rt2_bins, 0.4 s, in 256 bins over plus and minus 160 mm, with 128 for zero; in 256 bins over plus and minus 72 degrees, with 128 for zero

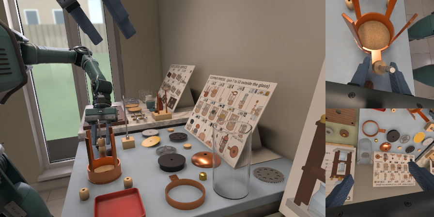R 393 -254 414, 50 24 -83, -44 90 0, 110. L 338 60 84, -14 -50 -86, -97 26 1, 38. Base. Camera 367 -678 367, 26 93 -24, 96 -29 -6

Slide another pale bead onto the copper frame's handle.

0 131 148 91 124 142 126 91 132 148 166 132 129 140 167 128 128 128
